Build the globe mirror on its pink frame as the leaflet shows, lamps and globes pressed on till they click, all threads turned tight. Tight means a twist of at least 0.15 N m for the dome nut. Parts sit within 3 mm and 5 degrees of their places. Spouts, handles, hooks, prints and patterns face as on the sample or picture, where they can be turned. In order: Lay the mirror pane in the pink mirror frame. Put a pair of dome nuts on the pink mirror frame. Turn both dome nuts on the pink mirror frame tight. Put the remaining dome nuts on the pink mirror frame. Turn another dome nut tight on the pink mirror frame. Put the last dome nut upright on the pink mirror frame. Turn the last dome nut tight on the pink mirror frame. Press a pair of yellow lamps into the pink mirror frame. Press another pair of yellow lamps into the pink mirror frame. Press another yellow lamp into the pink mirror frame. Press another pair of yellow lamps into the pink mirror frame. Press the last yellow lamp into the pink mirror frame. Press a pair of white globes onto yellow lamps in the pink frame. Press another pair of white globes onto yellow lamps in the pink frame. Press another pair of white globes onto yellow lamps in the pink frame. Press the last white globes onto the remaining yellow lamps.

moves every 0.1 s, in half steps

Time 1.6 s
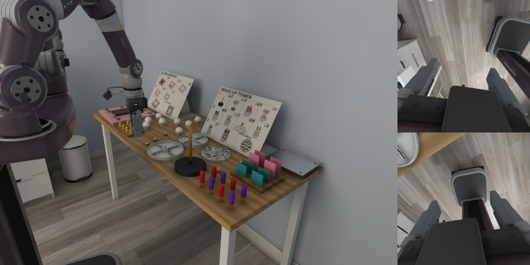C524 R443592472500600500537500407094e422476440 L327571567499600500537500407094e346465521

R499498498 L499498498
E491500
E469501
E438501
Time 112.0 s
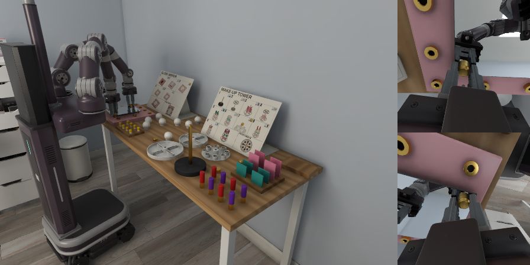C524 R361636644500600499456499410023e364522604 L374637694501600500412501453022e342529657

hold
hold
R501498496500528500500
R501498496500556500500
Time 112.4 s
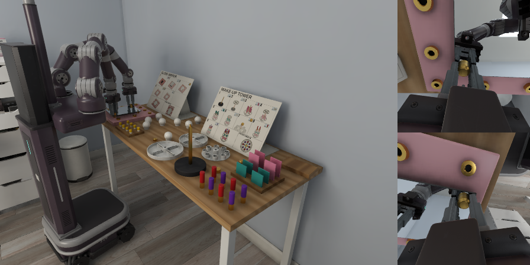C524 R362636644500600499445500417023e364522604 L374637694501600500412501453022e342529657

R501498496500568500500
R499498497501568498500
R499498497501570498500
R499498497500568500500
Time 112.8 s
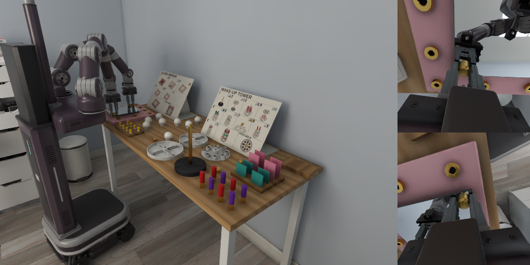C524 R362636644501600500415500447023e364522604 L374637694501600500412501453022e342529657

R499498497500542500500
R498498496500516500500
hold
hold
R499498497
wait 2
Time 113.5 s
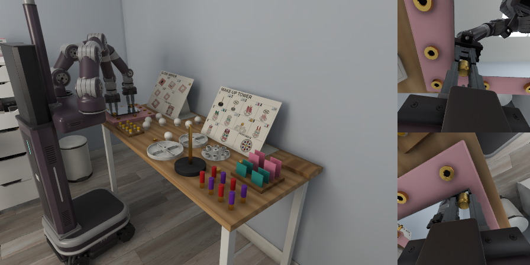C524 R362636644500600500406500465023e364522604 L374637694501600500412501453022e342529657

hold
R499498497500500500519 L499498497500502500520
hold
L499496497
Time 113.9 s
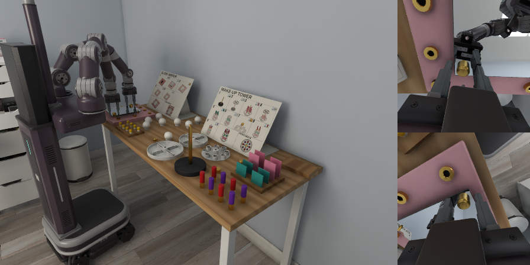C524 R362636644500600500406500465042e364522604 L374637694501600500411501454042e342529658

hold
hold
R499498497
R506496494500494500500 L501492498
R523492484500480500500 L499480497
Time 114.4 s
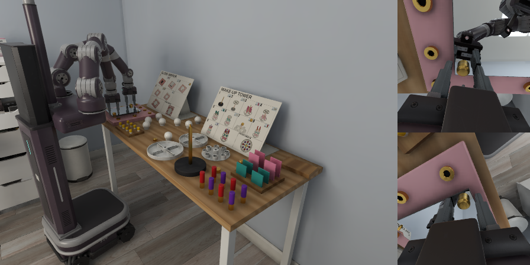C524 R362636644500600499407500463042e364522604 L374636694501600500411501454042e341529657

R544490474500464500500 L499464494
R566486462500446500500 L502450487
R581482455500436500500 L503448478502492501500
R588480451500430500500 L503460466499474502500
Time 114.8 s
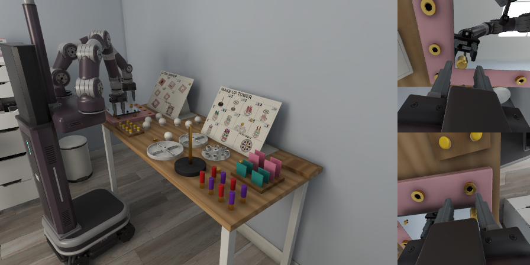C524 R374634637500600500425500433042e372517599 L374627692501600501412501452042e339523654

R588482451500428500500 L506474456499460502500
R590482452500428500500 L506486448500452500500
R588482451500428500500 L506494441500450500500
R589480449499428497500 L505498438497448501500
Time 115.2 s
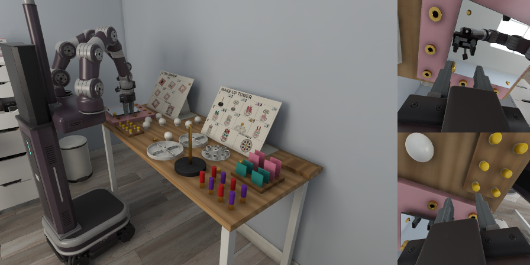C524 R393630627499600501469500405042e382513592 L376624682501600501432501427042e339518647

R588482451499428497500 L505500438497448501500
R590482452499428497500 L505498438500450500500
R590484452498428499500 L505498436500450500500
R588486451498428499500 L505498436499450502500
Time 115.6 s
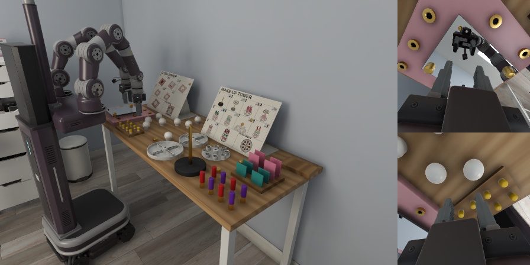C524 R412627617499600501520501402042e391510585 L377624669500600501463501407042e339515640

R590488452499428497500 L505498438497448501500
R589490449499428497500 L505500438498448499500
R588492451498428499500 L505500438500450500500
R590494452498426499500 L505498438500450500500
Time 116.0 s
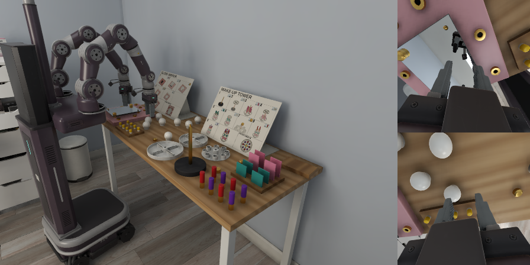C524 R430625606499600501567501425042e401511578 L379624656500600501500501400042e340513633

R590496452499428497500 L505498438498448499500
R590498452499428497500 L503500437497448501500
R590498452499428497500 L505498438497450501500
R587498452499428497500 L505498438497450501500
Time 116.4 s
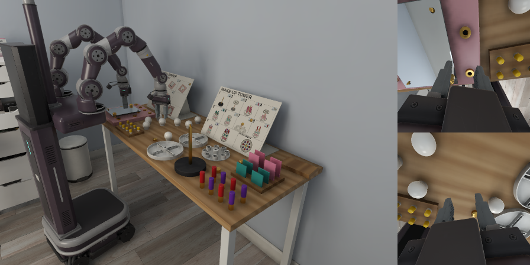C524 R449624596499600501595501469042e411513573 L380624643500600501536501407042e341512627

R587498452499428497500 L505498438500450500500
R590498452499428497500 L505500438500450500500
R589498454499428497500 L503500442498452499500
R583498455499432497500 L502498451498458499500
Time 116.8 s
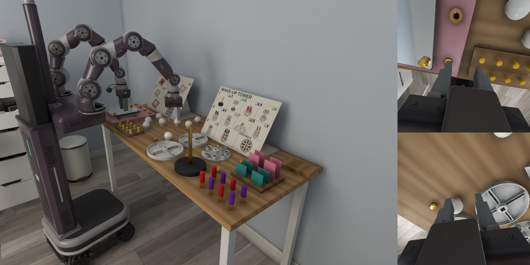C524 R467625586499600501598501521042e421519568 L382624631500600501567501426042e341511620

R573498460499440497500 L502498461498466499500
R556498470499454497500 L501498469498474499500
R536498483498472499500 L501498481497484501500
R516498491498486499500 L498498492499492502500
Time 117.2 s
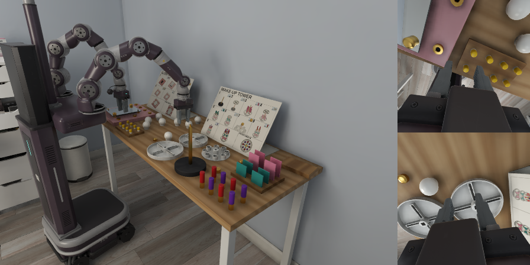C524 R480625579499600500585501553042e427524565 L383624624500600500580501441042e341511617

L498500499500498500500
hold
hold
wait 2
R498496503 L496498502
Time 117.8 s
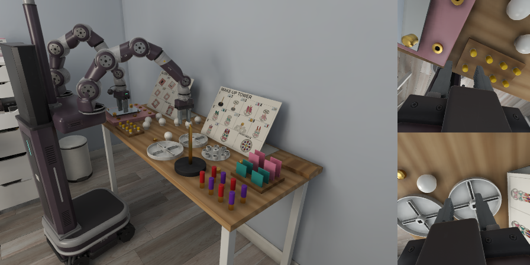C524 R480625579499600500584501554042e428524565 L383624624500600500581501441042e342511617

hold
R496496502
hold
hold
hold
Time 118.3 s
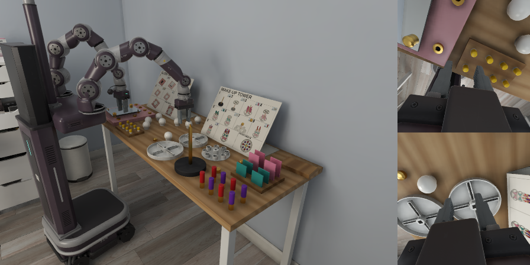C524 R480625579500600500584501554042e428524565 L382624624500600500581501441042e341511617

B500496500
B500486500
B499474499
B499463499
